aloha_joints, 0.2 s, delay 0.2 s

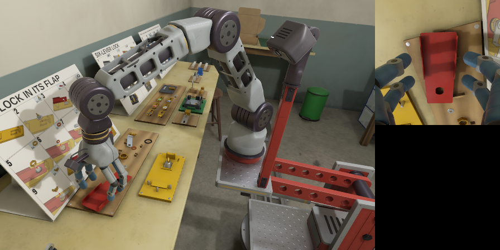R joints -51 35 81 0 64 63, 719 489 55, 0 1 -100, 98 -22 0, 70, tips 18 -43 147, 18 43 147, -18 44 147, -18 -43 147. Torso joints 245. Base. Camera 440 942 539, 12 -86 -49, -98 -19 8
[-0.883, 0.604, 1.411, 0.007, 1.120, 1.100, 0.55, 0.018, -0.043, 0.147, 0.018, 0.043, 0.147, -0.018, 0.044, 0.147, -0.018, -0.043, 0.147, 0.245, 0.000, 0.000, 0.000]

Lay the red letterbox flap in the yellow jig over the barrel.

[-0.879, 0.614, 1.424, 0.007, 1.099, 1.097, 0.55, 0.018, -0.043, 0.147, 0.018, 0.043, 0.147, -0.018, 0.044, 0.147, -0.018, -0.043, 0.147, 0.245, 0.000, 0.000, 0.000]
